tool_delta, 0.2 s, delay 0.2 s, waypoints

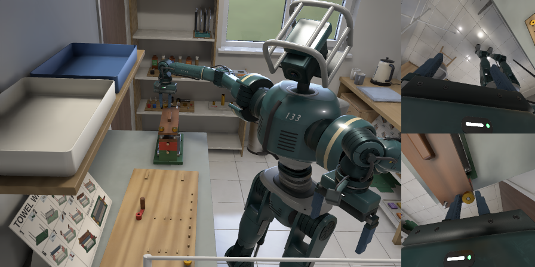R -154 692 1618, 0 100 0, -99 0 12, 32. L 322 517 555, 0 100 0, -53 0 85, 110. Base. Camera 887, 2 47 88, 100 -4 0

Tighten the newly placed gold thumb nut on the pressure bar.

R500500500500500439468 L500500500 B500500500
